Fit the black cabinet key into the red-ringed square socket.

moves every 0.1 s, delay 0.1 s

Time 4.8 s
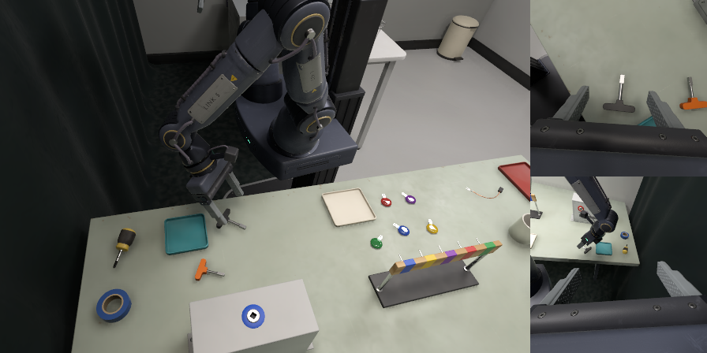C548 R450573452498548412407467484110e506549558 L489658363546587481462500408084e514549382

hold
L501501499500501500500
hold
L501501500500500500500
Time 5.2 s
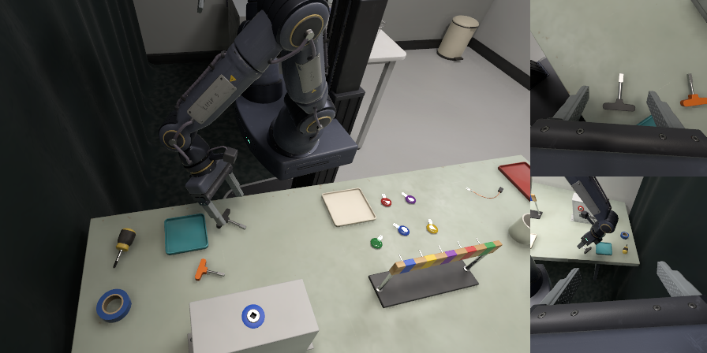C548 R450573452498548412407467483110e506549558 L489658363546587480460500408084e513550382

L501502500500499500460
L500507499500500500460
L499514497500500500460
L499520496
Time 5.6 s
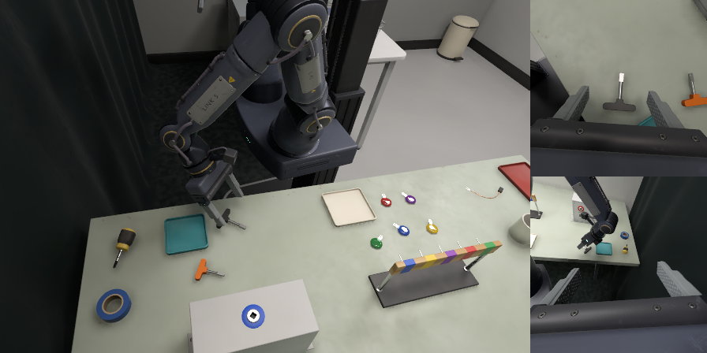C548 R450573452498548412407467483110e506549558 L489659363546587480460500408084e513550382

L500522497
L501520498500501500460
L501517499500500500473
L501513499500500501500
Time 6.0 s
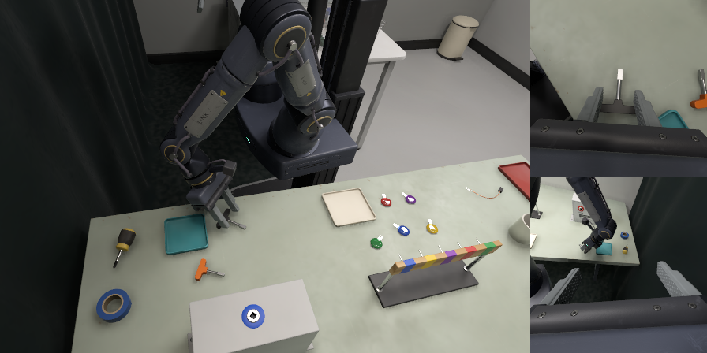C548 R450573452498548412407467484110e506549558 L489667362546586480460500408044e507554379

L501509499
R501501500 L501505499
hold
hold
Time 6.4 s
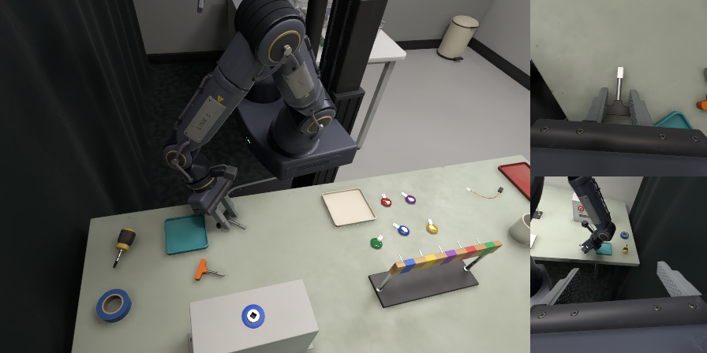C548 R450573452498548412407467483110e506549558 L489670362546587480460500408030e505555378

L500501500500500500470
hold
hold
L501502499
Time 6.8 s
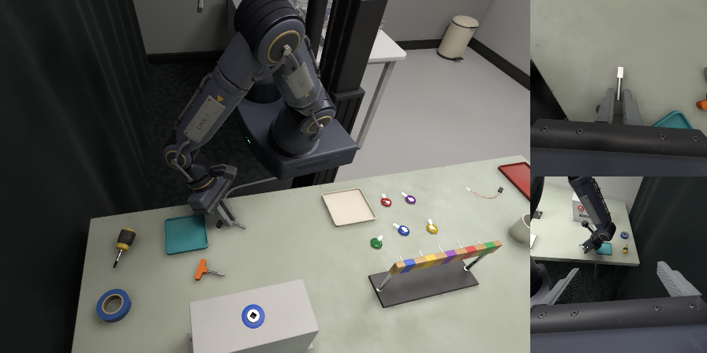C548 R450573452498548412407467483110e507549558 L489670362546587480460500408011e505555378

hold
L501502499501500501500
L501502499501500502500
hold
hold
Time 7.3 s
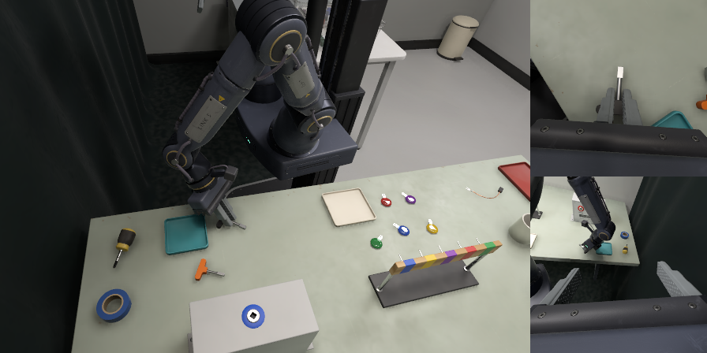C548 R450573452498548412407467483110e506549558 L489670362545587481460500408011e505555378

L501501499
L501493498
L502484496500501500500
L504475492500507500500
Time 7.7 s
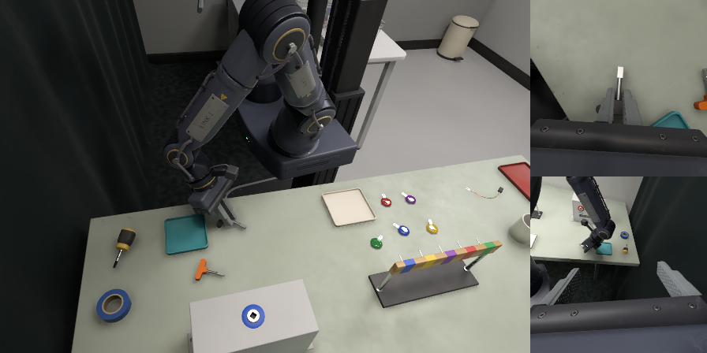C548 R450573452498548412407467483110e506549558 L489668361544588481460500408011e507554378

L507472487500513500500
L511474483499516500500
L513478480499517499500
L513482477499517499500
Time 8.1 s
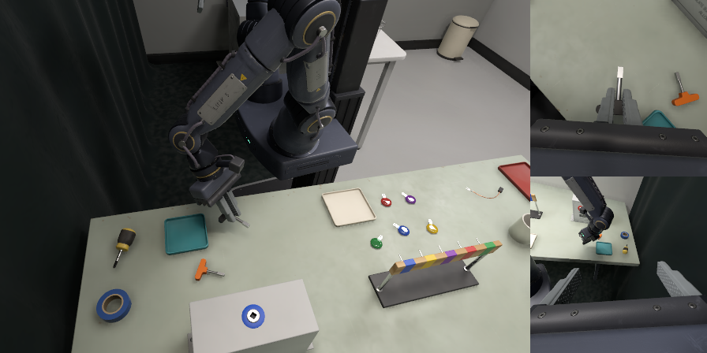C548 R450573452499548412407467483110e506549558 L492657356540587472443499417011e518548382

L513485475499518499500
L514487473499518500500
L515489472499518499500
L515491472499517499500
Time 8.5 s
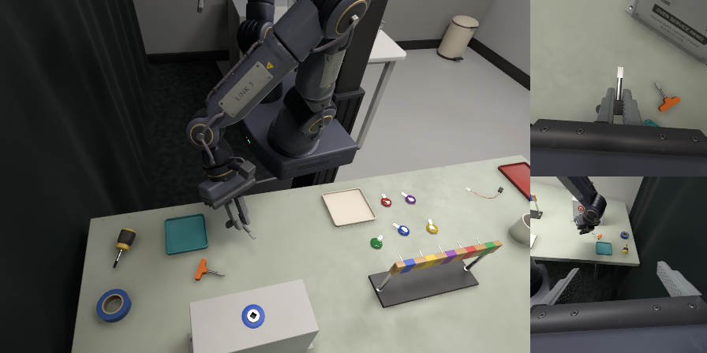C548 R450573452499548412407467483110e506549558 L497650345532587462424499435011e529545385

L514492471499517500500
L515493470499517500500
L516495470499517499500
L514497472499516499500
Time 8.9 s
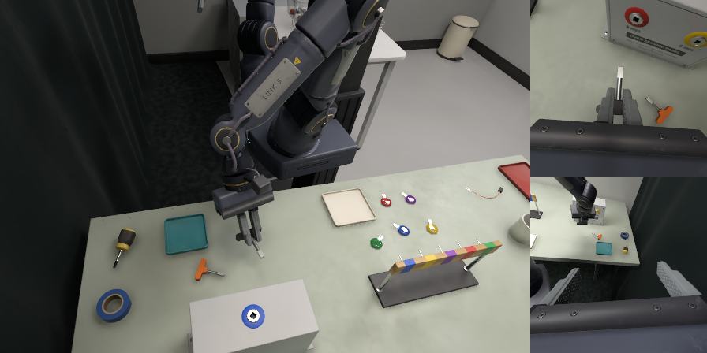C548 R451573452499548412407467483110e506549558 L503646333522586454410500456011e538543388

L512498474499514500500
L510499478500512500500
L508500483500509500500
L505501489
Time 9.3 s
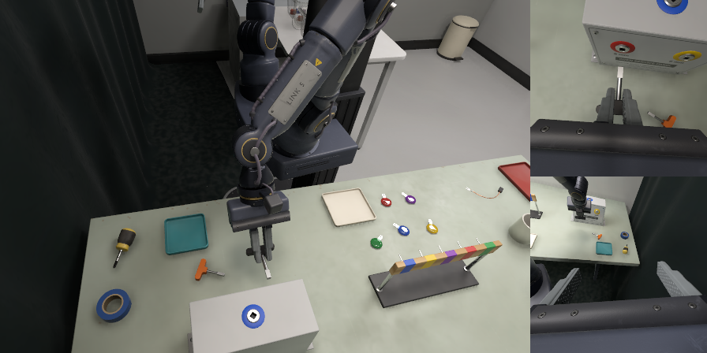C548 R451573452498548412407467483110e506549558 L508645322513586450403500475011e543543390

L502501493
L501501496500500500500
hold
hold
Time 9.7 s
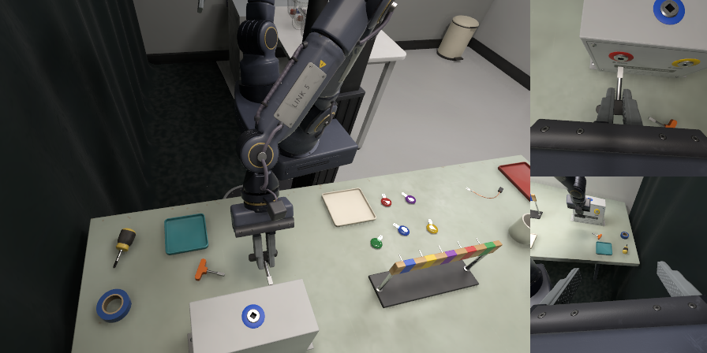C548 R451573452498548412407467483110e506549558 L509645320512586450403500476011e542543390

hold
hold
L500502500
L500503500
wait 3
L501501496
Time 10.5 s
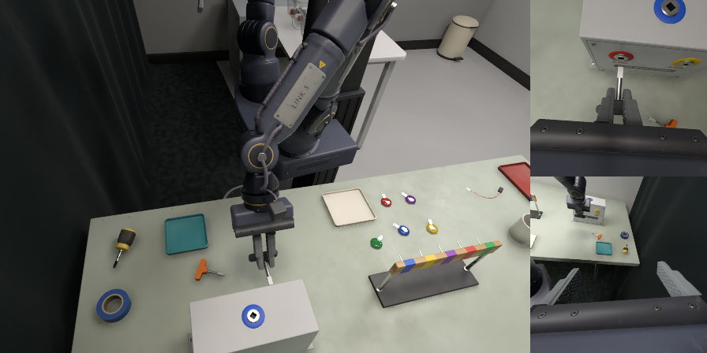C548 R451573452498548412407467483110e506549558 L509646320512586450403500476011e542543390

L502501494
L502501494
L502501495
hold
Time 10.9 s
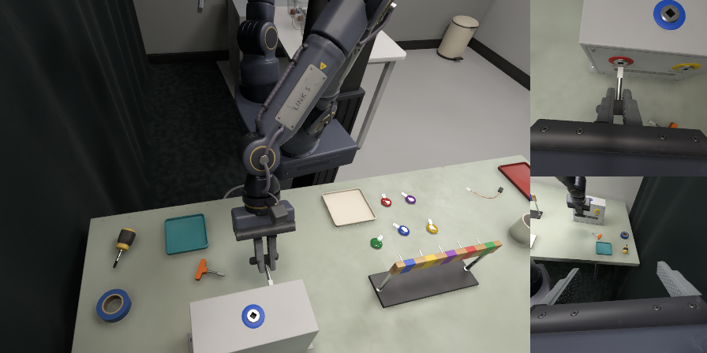C548 R451573452498548412407467483110e507549558 L509645318512586450403500476011e542543389

hold
hold
L500501499
L500501497
L501502496
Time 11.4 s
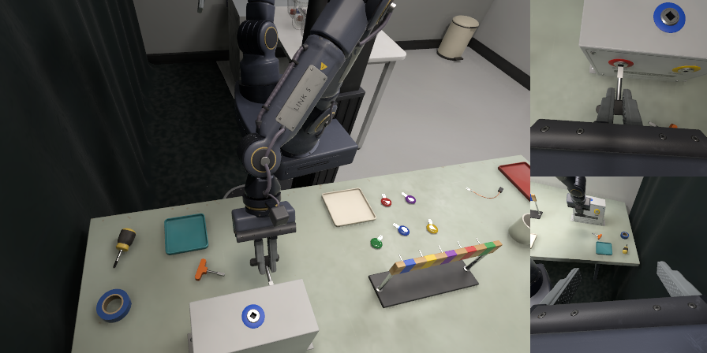C548 R451573452498548412407467483110e506549558 L509645318512586450403500476011e541543389

L502502495
L502501494
L502501491
L502501492
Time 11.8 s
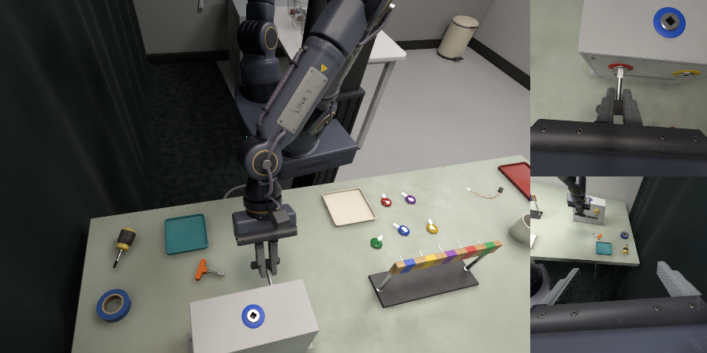C548 R451573452498548412407467483110e507549558 L510645316512586450403500476011e541543388

L502501493
L502501494
hold
L500501498499500500500
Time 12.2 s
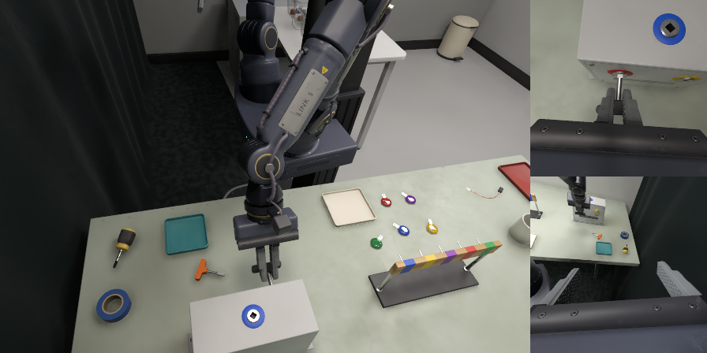C548 R450573452498548412407467484110e507549558 L510645314512586451403500477011e540543388

L500501499
L500501500
hold
hold
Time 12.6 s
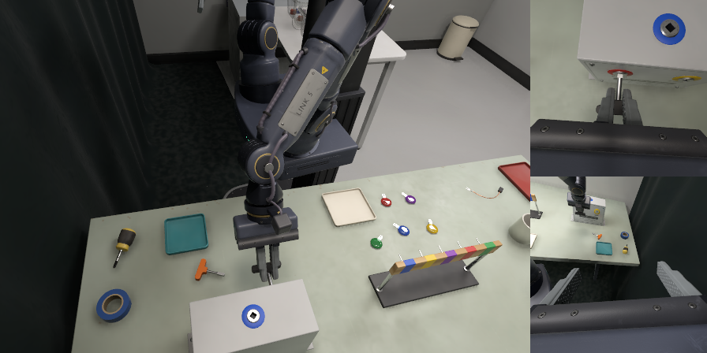C548 R451573452498548412407467483110e506549558 L510646314512586450403500477011e540543388

L500501498
L501501497500500500525
hold
hold
hold
